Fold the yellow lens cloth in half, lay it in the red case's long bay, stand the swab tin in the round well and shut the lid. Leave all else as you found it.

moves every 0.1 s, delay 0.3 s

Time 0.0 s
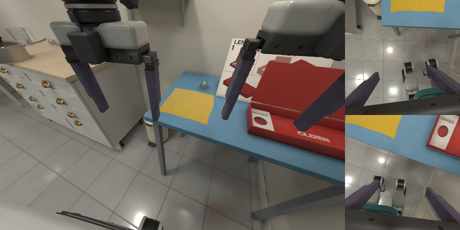C542 R544538288500600500597500478128e604484245 L472543299500600500597500478128e399488284

hold
B504500496
B516500487
B531499475
B544499464
B553498456
R501500500 L501500501 B556498454
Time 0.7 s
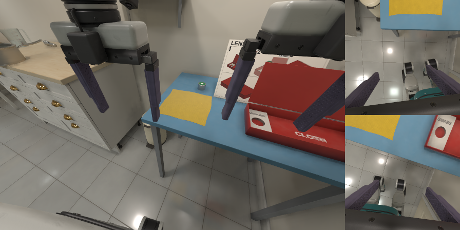C542 R544538288500600500597500478128e604484245 L472543299500600500597500478128e400488285

B554498455
B547498460
B537498469
B523499481
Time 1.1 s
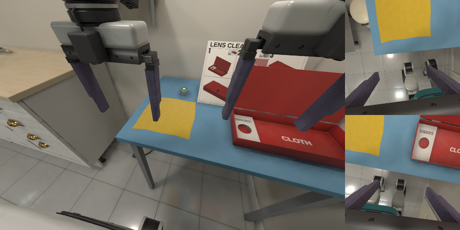C542 R544538288500600500597500478128e603484243 L472543299500600500597500478128e398488280

L499500498
R498499499
L499499498
hold
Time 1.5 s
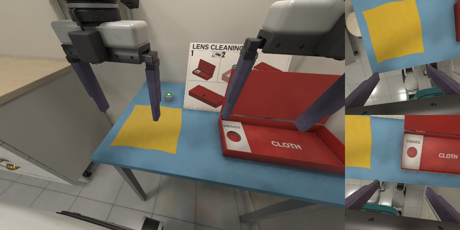C542 R544538288500600500597500478128e604484244 L472543299499600499597500478128e400488284

hold
hold
R499501501500501500493 L499501501500499500493
R494506507500507501500 L497505506500493500500
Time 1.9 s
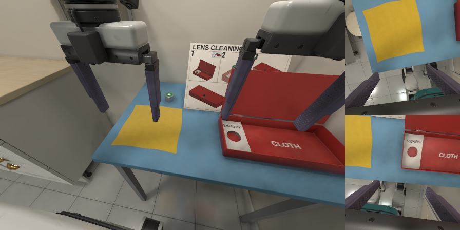C542 R544538288500600500597500478128e604484245 L472543299500600500597500478128e399488284

R488511513499512501486 L494509512499486500486
R485513516499514501500 L492511515499483499500
R484512516499515501493 L492512515500483499493
R485512515499516501500 L493511514500483500500
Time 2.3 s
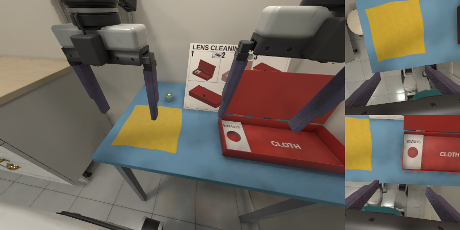C542 R541541291499600499595500468114e601484248 L471545302500600499599500488114e399489285

R486513516500515502493 L493511514499483500493
R486513517500515502500e487499510 L492511515499483499500
R485513516499515502493e485498510 L492511515500483499493
R484512516499515501500e486500511 L493511514500483500500
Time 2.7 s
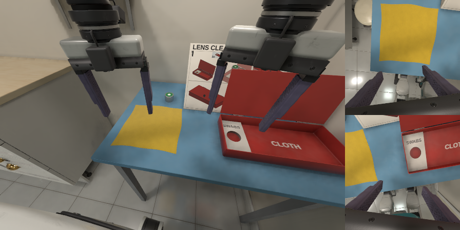C542 R534546298497600498585501447100e596484254 L467550308501600498599499515100e396492285

R485513516500515501493e486502512 L493511515500483500493
R486513516500515502500e487503511 L492511515500483500500
R485513516499515502493 L492510515500483499493
R485512516499515501500 L493510514499483499500e498502499
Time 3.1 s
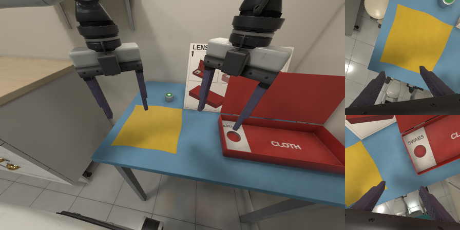C542 R528552305495600497572502431086e590484257 L465555314502600498593499537086e395494285

R485512516500515501493 L493511514499484500493
R486513516500515502500 L493511515500484500500
R486513516500515502493 L493511515500483500493
R485513516500515501500 L493511515500483500500
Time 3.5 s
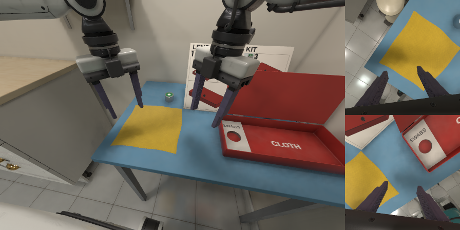C542 R521558313493600497551502414072e582486264 L461560321503600497578499563072e394495285

R484513516499515501493 L493511514500483499493
R485512516499515502500 L492511515500483499500
R485513516500515502493 L492511515500483500493
R486513517500515501500 L493511515499483500500
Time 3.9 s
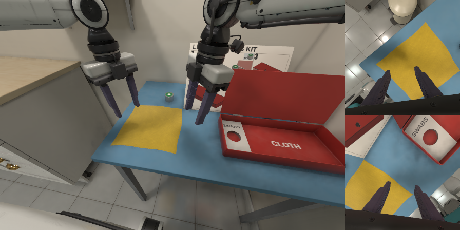C542 R514564320490600498530501405058e575489269 L458565328505600498558499581058e393497286

R486513517499515501493e481506508 L493511515499483499493
R485512517500515502500 L492511515500483499500
R486511515500514502500 L493510513500485500500
R492507509500508501500 L496506508500491500500
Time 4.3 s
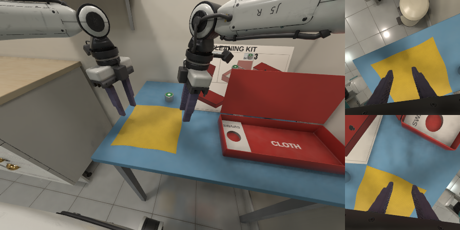C542 R509569326488599499509500400044e569492272 L455569334505600498538500592044e393499288

R497503503
hold
hold
hold
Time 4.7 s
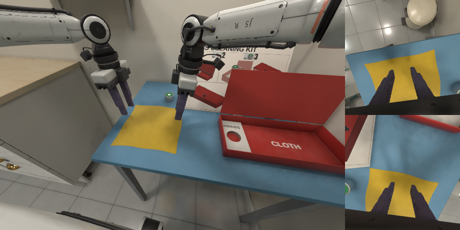C542 R504573331487599501493500400044e563495275 L452573338506600498521500598044e393501289

hold
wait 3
R499512499500501500500 L498512498e495512502
R498525497 L495525497e492519503
R498530497 L495531498
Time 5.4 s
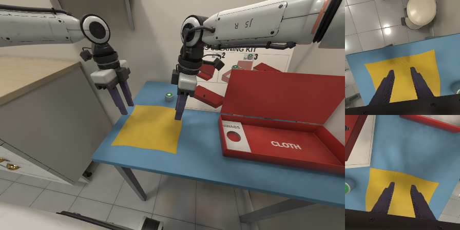C542 R504573331486599501494500400044e563495275 L452573338506600499521500598044e393501288

R499528498 L496528499
R499523499 L498522499
R499516500 L499516500
R500512499 L500513500
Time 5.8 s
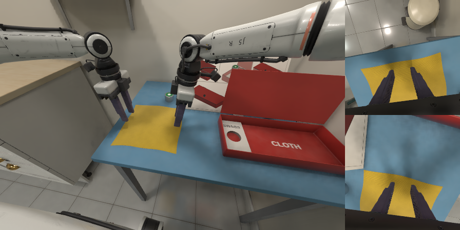C542 R503584330486599501493500400044e563499277 L450584337506600498521500598044e390508290

R501510500 L500510500
R500506500 L500506500
hold
hold
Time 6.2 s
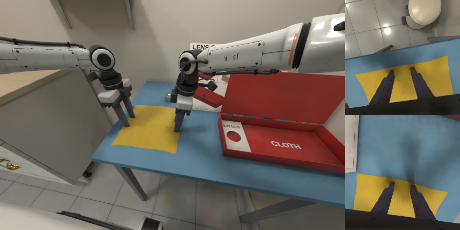C542 R503590330486599501493500400044e563501279 L450590338506600499521500598044e389510291

R500506500500500500492 L500506500500500500492
R500506500500500500490 L500506500500500500490
R500506500499500500490 L500506500500500500490
L500506501500500499490
R501505501500500499490 L500505501500500499490
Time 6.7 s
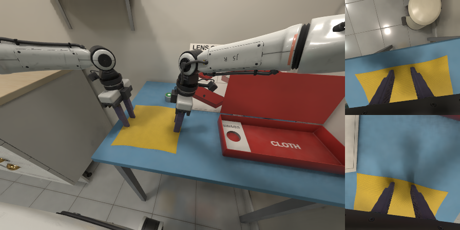C542 R503590330486599502493501400044e563501279 L450590338506600499521500598041e390510291

R501505501500499499490 L500505501500500500490
R501504500500499500490 L500504501500500500490
R501504500500500500490 L499504501500500500490
R501503501500500500492 L499503501500500499490
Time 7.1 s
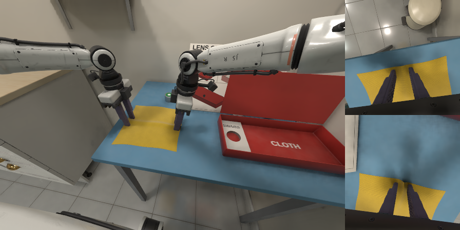C542 R503590330487599501493500400025e563501279 L450590338506600499521500598025e390510291

R501503501500500500492 L500503501500500499490
R500502501500500500495 L500502500500500500492
L500501500500500500492
R501501501 L499501500500500500495
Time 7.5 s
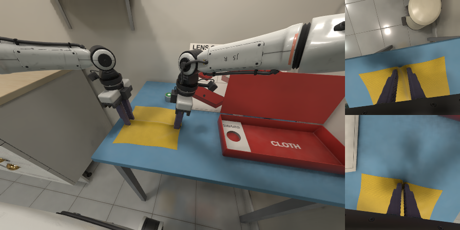C542 R503589330486599501493500400006e563501278 L450590338506600499521500598016e389510291

R501500501 L499500500
R501498500 L500498500
R501495500 L500495500
R500491500 L500491500
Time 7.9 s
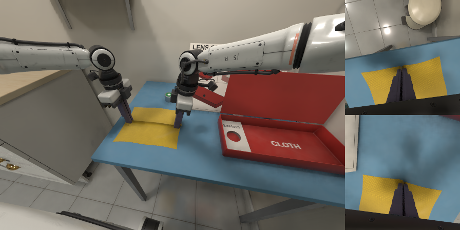C542 R503589330486599501493500400002e563501278 L450589337507600499521500598002e389510290

R500489501 L499489501
R500493500 L499493500
L500498500
R501500500
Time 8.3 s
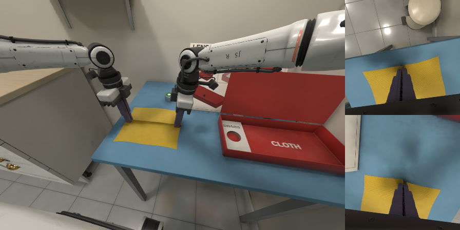C542 R503587330486599501493501400002e564500278 L450587337507600499521500598002e389509290

hold
R500500500
hold
R500491500 L500491500
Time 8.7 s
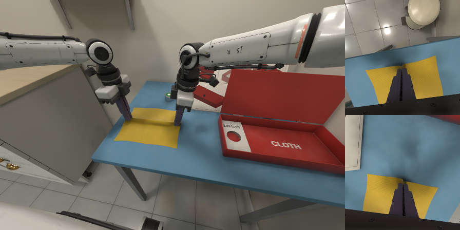C542 R503585330486599501493500400002e564499277 L450585337506600499521500598002e389509290

R500475500 L500475500e501489496
R500462500 L500461500e503484495
R501455500 L500455500e504483495
R502452500 L501453499
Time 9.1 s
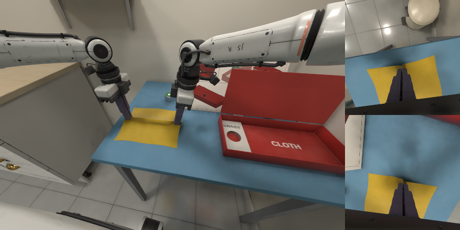C542 R503580330486599501493500400002e564497276 L450580337507600499521500598002e389507289

R504452498e494482490 L503452499
R511457495498500501500 L510456496499500502500
R522464491497500504500 L521463491498500505500
R533475488496501507500 L533475487497501507500
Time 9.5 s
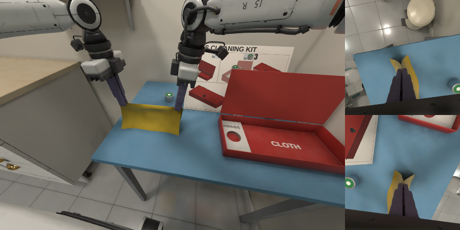C542 R504559330486599502493501400002e563490272 L451560337507600499521500598002e392500287

R540487484495501508500 L540488484497501509500e542477511
R543496483495500509500 L542496483497500509500
R544499483495500509500 L543499483496500509500
R541500484495500508500e540508483 L540501484496500508500
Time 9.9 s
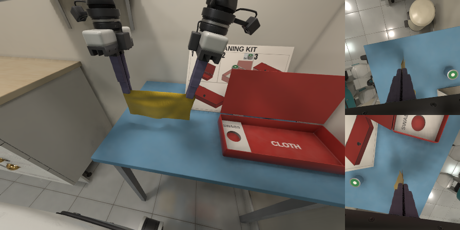C542 R517548325477597497492495400002e577487266 L464548332497600495522505597002e406490291

R537501485495500506500 L536501486497500507500
R526500489497500504500 L525500489498500505500
R512500496 L511501495
hold
